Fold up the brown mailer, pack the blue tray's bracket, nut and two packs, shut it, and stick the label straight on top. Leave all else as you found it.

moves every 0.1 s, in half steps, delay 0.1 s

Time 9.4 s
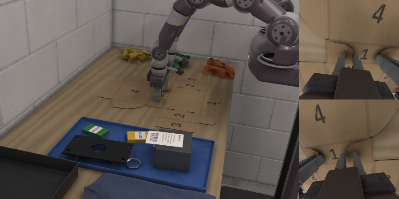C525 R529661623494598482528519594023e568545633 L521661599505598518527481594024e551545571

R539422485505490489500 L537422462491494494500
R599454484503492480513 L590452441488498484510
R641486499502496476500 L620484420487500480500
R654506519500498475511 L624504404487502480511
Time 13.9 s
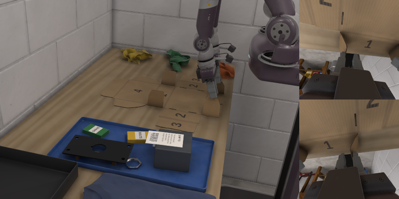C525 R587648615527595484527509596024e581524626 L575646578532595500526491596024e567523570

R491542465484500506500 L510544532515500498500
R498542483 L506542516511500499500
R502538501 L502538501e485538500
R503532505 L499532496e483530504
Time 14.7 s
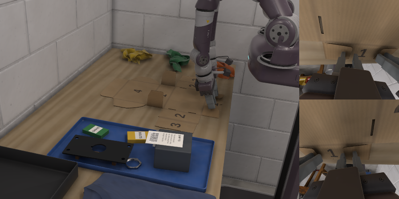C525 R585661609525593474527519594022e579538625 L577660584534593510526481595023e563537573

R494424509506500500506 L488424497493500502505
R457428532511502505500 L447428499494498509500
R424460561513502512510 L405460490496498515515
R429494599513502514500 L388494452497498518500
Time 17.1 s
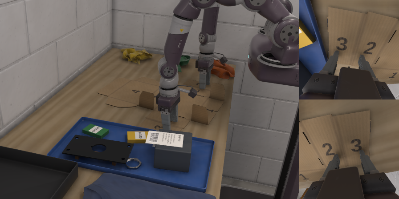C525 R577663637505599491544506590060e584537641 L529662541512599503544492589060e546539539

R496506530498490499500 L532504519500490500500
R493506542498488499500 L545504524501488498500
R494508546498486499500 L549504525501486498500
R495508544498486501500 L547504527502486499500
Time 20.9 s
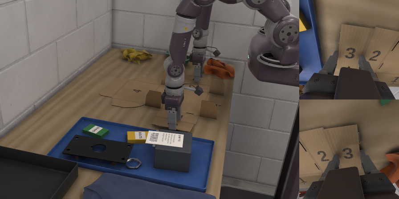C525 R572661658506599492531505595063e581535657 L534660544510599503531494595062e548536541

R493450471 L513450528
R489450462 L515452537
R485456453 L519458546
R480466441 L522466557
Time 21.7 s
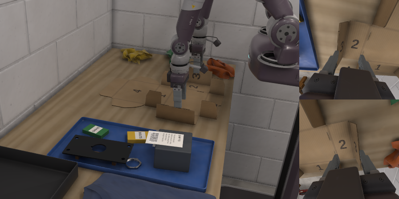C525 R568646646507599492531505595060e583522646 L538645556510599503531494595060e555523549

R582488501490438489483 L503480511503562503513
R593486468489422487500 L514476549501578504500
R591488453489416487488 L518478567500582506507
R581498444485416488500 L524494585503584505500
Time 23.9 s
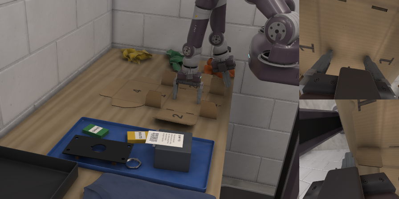C525 R600651617536593495412536531000e581528620 L551663601500600500595500469094e566540586

hold
hold
R491498502 L501510498
R480496505 L501514498
R462480511500500506500
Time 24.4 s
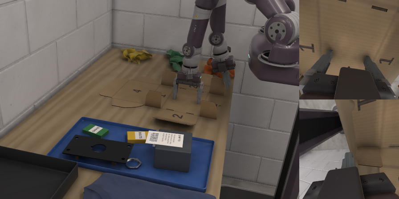C525 R600651617536593495412535531000e581528620 L551663601500600500595500469094e566540586

R447462515503500513500 L499516498
R432460522503500519500
R424470524503500521500 L501516496
R417484526503498521500
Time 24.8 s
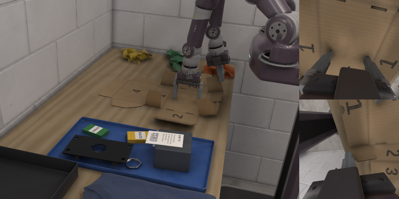C525 R591645620530595496410529532000e583522623 L551663601500600501595501469093e566540586

R416502528503498519500
R421522525503500519500
R430530523503500519500
R455498515
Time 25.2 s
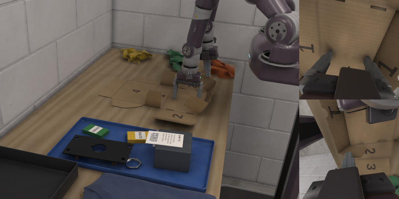C525 R575644625517599498406516531000e583520627 L551663601500600501595501469093e566540586

R468462510500500508500
R432456522502500515500
R385476538504500526500
R362496547504500526500
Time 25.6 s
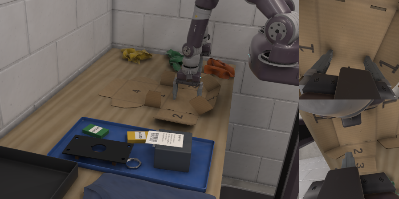C525 R564640628507600499405507531000e584517629 L551663601500600501595500469093e566540586

R357506548505500522500
R357510548505500520500
R364516545503500519500
R396542535502500515500
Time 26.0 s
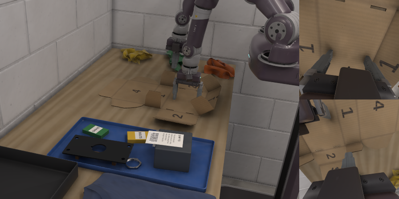C525 R535641638492600501405492531000e577525634 L551663601500600501595501469093e566540586

R432564522501500511500
R468550510
R489520503
hold
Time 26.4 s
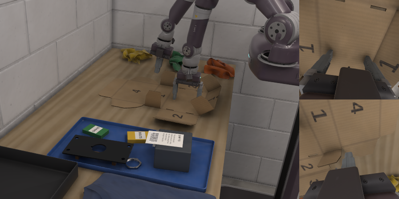C525 R519650643485599502406485531000e570538638 L551663601500600500595500469093e566540586

hold
hold
hold
R499500498
hold
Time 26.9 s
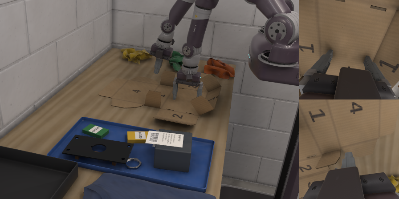C525 R519651643484599502406484531000e570539638 L551663601500600500595500469093e566540586

hold
hold
R515502491500498500500
R529502485
R542486482500498500500
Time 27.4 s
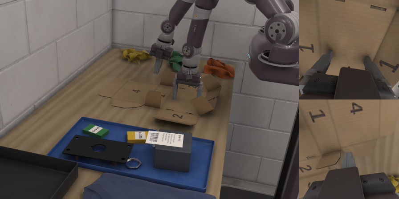C525 R520651643484599502406484531000e570538637 L551663601500600500595500469093e566540586

R550468482
R556462482
R563468479
R570482477
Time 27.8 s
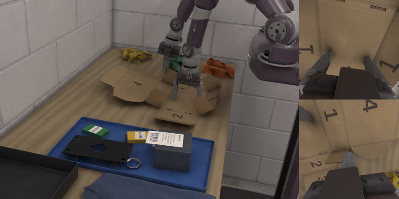C525 R529646639483598502406483530000e575530635 L551663601500600500595500469093e566540586

R571494475
R572508475
R570522477
R566534478
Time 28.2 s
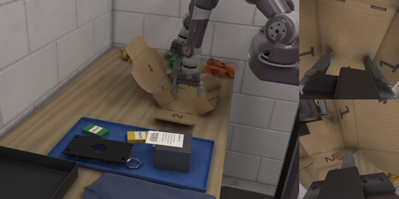C525 R542643635483598502406483530000e580523632 L551663601500600500595500469093e566540586

R559538480
R536532489
R514516495
hold
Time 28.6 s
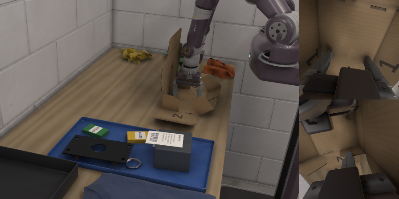C525 R553648632483598502406483530000e586526630 L551663601500600500595500469093e566540586

hold
L508464484497500495491
L519414468496498491484
L538396442495498488500
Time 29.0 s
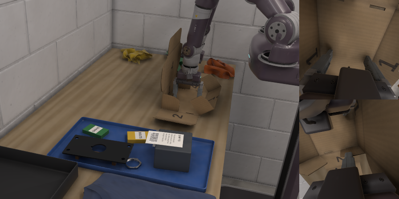C525 R553648632483598502406483530000e587526630 L552661600501600500595499469085e566538585

L557416416491498487496
L555442401491498487500
L539464398492498490500
L511494402494498490500
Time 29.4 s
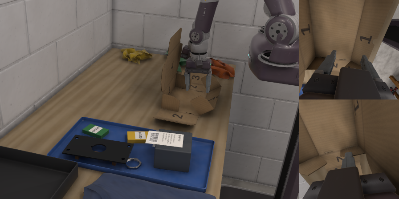C525 R553648632483598502406483530000e587526630 L561644585508600496595491470073e571520574

L485518414
L459518450
L440504491499500502500
L431496513504500509500
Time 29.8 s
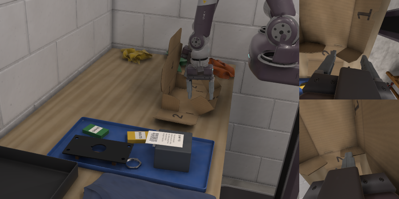C525 R553648632483599502406483530000e587526630 L559645569513599494595486471073e565520564

L429500521506498516500
L430514521508498518500
L435524520508500517496
L464524511
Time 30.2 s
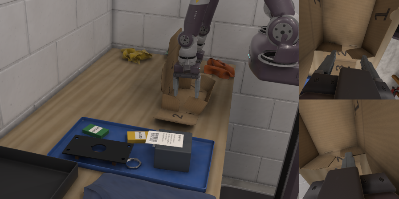C525 R553648632483599502406483530000e587526630 L544644572505600497595494470074e562522563

R506506502499502496500 L493518504
R507480514498516493500 L504514501
R513452530497534487510 L504514501501498502500
R536448544494558482500
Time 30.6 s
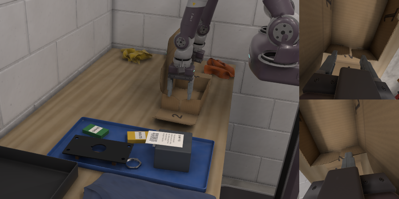C525 R554647632485599502407485534000e586524631 L539646574501600500595499470069e561524564

R565466552492576475500
R579482555491586473500
R577488561492588473500
R572502574496590476500
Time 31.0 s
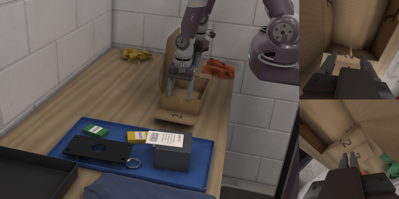C525 R565639642501600500433501574010e589517638 L539646574500600500595500470069e561524564

R565520585497592479490
R559536590499592481500 L507514498
R552550586500588484500
R533580554499570489500
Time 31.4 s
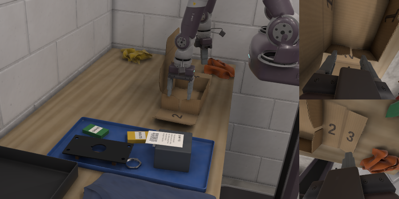C525 R578642659514599491492510599000e592520654 L539646574499600500595501470069e561524564

R516602519498548493500
R504574499499524498500
R501530498
hold
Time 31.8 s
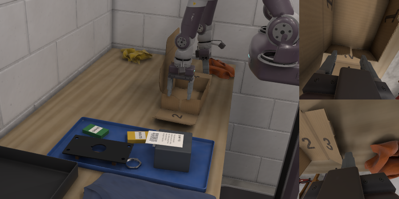C525 R583659666516597484529511595000e588535665 L539646574499600500595501470069e561524563

R502498499502500501500
hold
R500500500
R499500498498500499500
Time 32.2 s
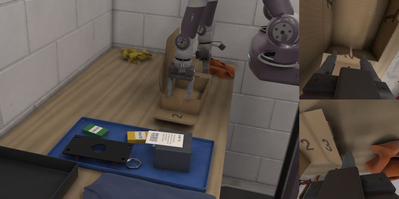C525 R583659666515598484530511595000e588535665 L539646574499600500595501470069e561524564

R499500487486502505500
R498498477473502509500
R494486467464500511500
R486472459462500513500
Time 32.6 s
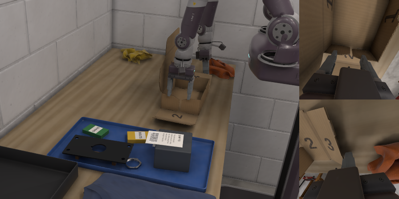C525 R583659663512596475530521593000e590537668 L539646574499600500595501470069e561524564

R483466446462500513500
R481474439466500512500
R481510446477500509500
R487540455488500505500
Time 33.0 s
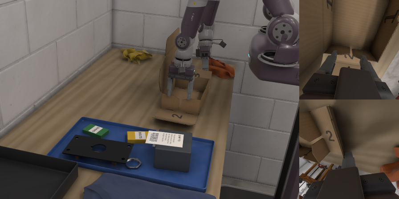C525 R579654654505587451527546584000e592537670 L539646575499600500595501470069e561524564

R499500498500500500510 L499500498500500500500
R499500496500500500505
hold
hold
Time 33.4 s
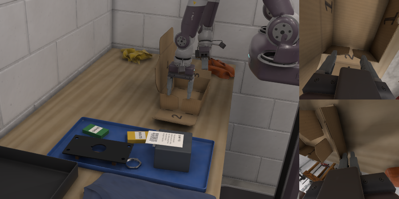C525 R578654652504586448526549583005e592538670 L539646575499600500595501470070e561523563

hold
R501496496 L504508493501500498494
R500492492498500501500 L503510488501500498490
R498490485496500501500 L504512486
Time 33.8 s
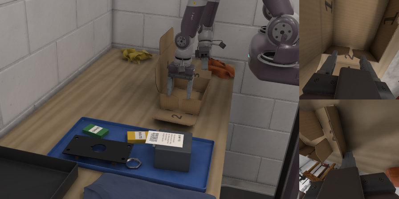C525 R578654652503586449526549583000e592538670 L539646574499600500595501469064e561523563

R497490481496500501500 L503516488
R495494478 L504518491
R495496480 L504518491
R496498484 L504518493
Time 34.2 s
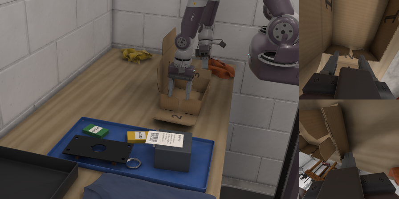C525 R578652649503584447526551582000e592537668 L539646573499600500595501469058e560524563

hold
hold
hold
R502528494
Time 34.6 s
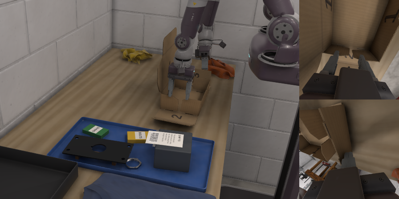C525 R577652648503584446526551582000e591537667 L539646573499600500595501469058e560524562

R501548490
R498522483
R493478478505500497500
R492452469516500494500
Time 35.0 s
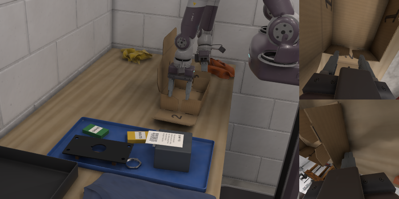C525 R577657646503584446526551582000e590541668 L539646573499600500595501469058e560524562

R489446462527500492514
R489452464529500491500
R488460466530500489525
R486466457530500489500
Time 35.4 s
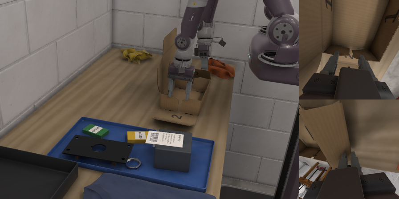C525 R576647640507592460529536589013e589528655 L539646573499600500595501469058e560524562

R481470446527500491537
R476486432
R476500432
R485504455
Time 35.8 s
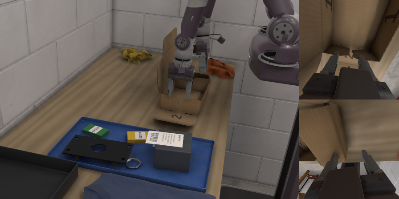C525 R572642630513597478530518594072e586520639 L539646573499600500595501469058e560524562

hold
hold
hold
R499500498
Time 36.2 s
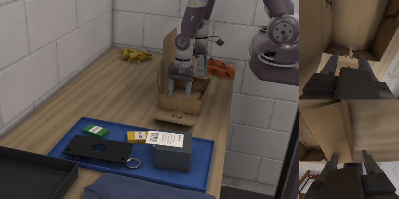C525 R570643624513596477530518594072e585521635 L539646573499600500595501469058e560524562

R497502495
R494512484498500501500
R492520473498500499503
R492524473508500492503
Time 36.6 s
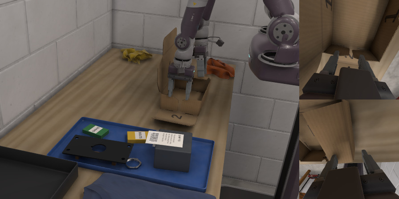C525 R570643623512596476530519593072e584522635 L539646573499600500595501469058e560524562

R495522478521498485491
R497522487524498479500
R501522496524500477500
R505524505523502475500
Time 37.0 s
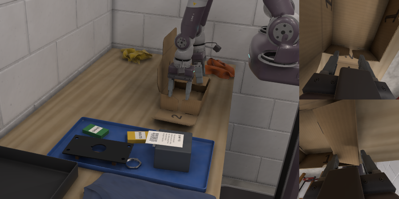C525 R569648619522597487530506595066e578526627 L539646573499600501595501469058e560524562

R508524510520502472492
R509522513516502471500
R511520515512504468493
R512520516509506467500
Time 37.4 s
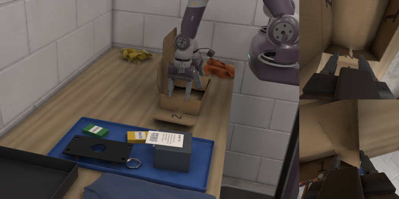C525 R570653620540592500531487594058e572535623 L539646573499600501595501469058e560524562

R514522518506506469486
R511516520503504480500
R510514517502500492490
R509510513501500498489
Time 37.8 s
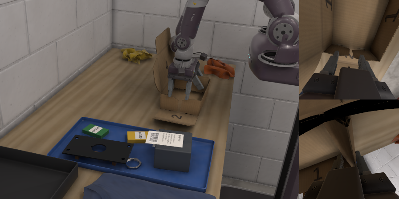C525 R572656624558582502530476592038e567546625 L539646573499600501595501469058e560524562

hold
hold
R507502504500500500490
hold
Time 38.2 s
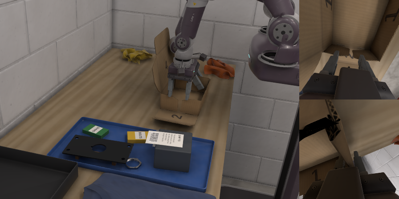C525 R572657625558581502530476592028e567547626 L539646573499600501595501469059e560524562

R506502502502498499500
hold
hold
hold
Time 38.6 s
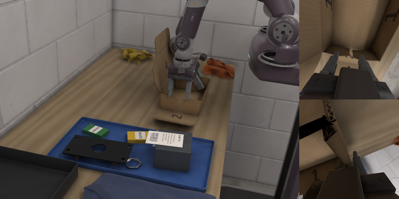C525 R572657625557582502530477593024e567547626 L539646573499600501595501469059e560524562

hold
hold
hold
hold
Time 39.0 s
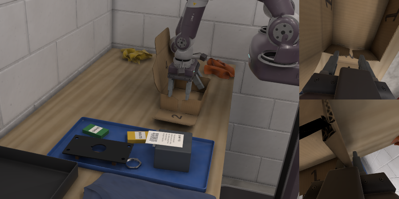C525 R572657626557582502530477592023e567547626 L539646573499600501595501469058e561524562

hold
hold
hold
R504504499501500498508
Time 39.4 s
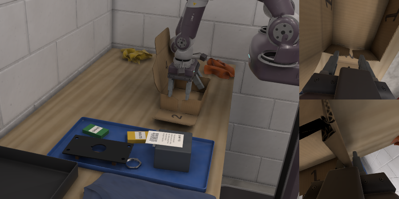C525 R572657626557582502530477592022e567547626 L539646573499600501595501469058e561524562

R504508499
R506516502
R506524502502500499500
R506530502502500499508
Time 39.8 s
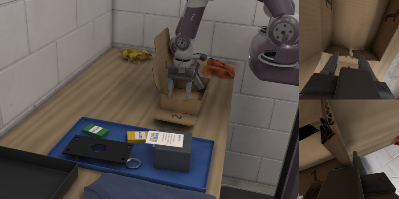C525 R572658626557582502530477593024e567547626 L539646573499600501595501469058e560524562

R508534502
R508530502500502494508
hold
R511520499495504486508
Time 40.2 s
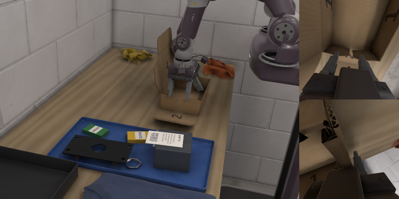C525 R572660626553584505530476592026e567548625 L539646573498600501595502469059e560524563

hold
hold
hold
hold
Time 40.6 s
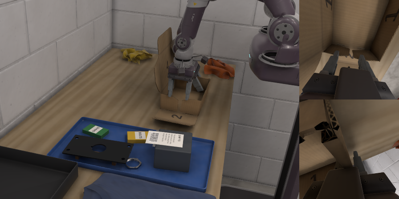C525 R572660626553585504530476592026e567548625 L539646573498600501595502469058e560524562

hold
hold
hold
hold
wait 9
